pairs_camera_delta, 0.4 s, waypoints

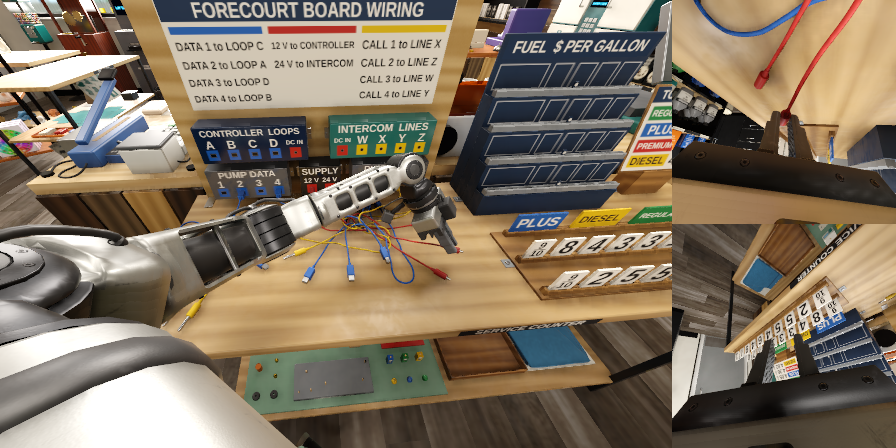R 493 107 222, 34 19 92, -85 -36 38, 27. L 257 47 547, 59 73 34, 39 -63 67, 12. Base. Head 32 43. Camera 471, 0 -73 -68

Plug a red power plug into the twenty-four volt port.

R: position x=+0 y=+0 z=+0 | L: position x=-3 y=-90 z=-83 rotation rx=+0.1 ry=-17.5 rz=-16.2 grip=-12 | base forward=+0 left=+0 turn_left=+0.0 | head pan=-0.1 tilt=+0.0
